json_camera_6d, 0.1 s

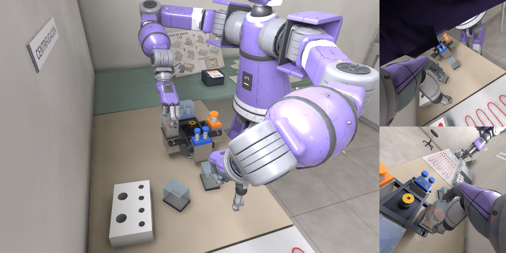R -73 -26 885, -12 85 51, 36 51 -78, 66, tips 15 3 125, 24 84 126, 6 84 125, -11 43 56. L 86 139 516, 0 83 56, 24 54 -80, 61, tips 15 -9 124, 24 -84 125, 6 -84 126, -10 -40 66. Base. Camera 657, 0 -83 -56
{"right": {"position": [-0.073, -0.026, 0.885], "rotation": [0.928, -0.091, 0.363, 0.356, 0.514, -0.781], "gripper": 0.066, "thumb": [0.015, 0.003, 0.125], "index": [0.024, 0.084, 0.126], "middle": [0.006, 0.084, 0.125], "ring": [-0.011, 0.043, 0.056]}, "left": {"position": [0.086, 0.139, 0.516], "rotation": [0.970, -0.137, 0.198, 0.241, 0.543, -0.804], "gripper": 0.061, "thumb": [0.015, -0.009, 0.124], "index": [0.024, -0.084, 0.125], "middle": [0.006, -0.084, 0.126], "ring": [-0.010, -0.040, 0.066]}, "base": [0.000, 0.000, 0.000]}

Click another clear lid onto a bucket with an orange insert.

{"right": {"position": [-0.073, -0.021, 0.889], "rotation": [0.929, -0.105, 0.355, 0.356, 0.521, -0.776], "gripper": 0.051, "thumb": [0.015, 0.030, 0.123], "index": [0.023, 0.071, 0.125], "middle": [0.006, 0.070, 0.122], "ring": [-0.011, 0.043, 0.056]}, "left": {"position": [0.086, 0.139, 0.516], "rotation": [0.970, -0.137, 0.198, 0.241, 0.543, -0.804], "gripper": 0.061, "thumb": [0.015, -0.008, 0.124], "index": [0.024, -0.085, 0.125], "middle": [0.006, -0.084, 0.126], "ring": [-0.010, -0.041, 0.065]}, "base": [0.000, 0.000, 0.000]}
